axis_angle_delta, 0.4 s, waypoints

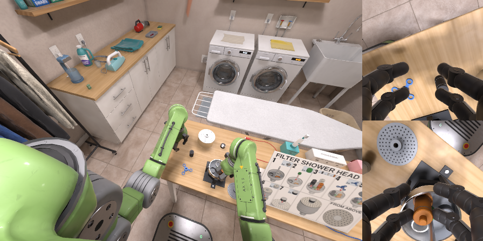R 400 -111 974, 0 0 -100, -60 80 1, 27, tips 18 -22 147, 18 21 147, -18 19 146, -18 -19 146. L 478 164 988, 0 0 -100, 92 -39 0, 34, tips 18 25 147, 18 -25 146, -18 -25 146, -18 25 146. Base. Camera 105 24 1683, 60 20 -77, 32 -95 0

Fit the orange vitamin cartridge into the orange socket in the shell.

right position: -0.1 0.0 1.3; rotation: 0.00 0.04 -1.00 1.9; gripper: 3.5; thumb: 0.0 -0.4 0.0; index: 0.0 0.4 0.0; middle: 0.0 0.2 -0.2; ring: 0.0 -0.2 -0.2
left position: 0.0 0.0 0.0; gripper: 3.4; thumb: 0.0 0.0 0.1; index: 0.0 0.0 0.0; middle: 0.0 0.0 0.0; ring: 0.0 0.0 0.0
base: 0.0 0.0 0.0
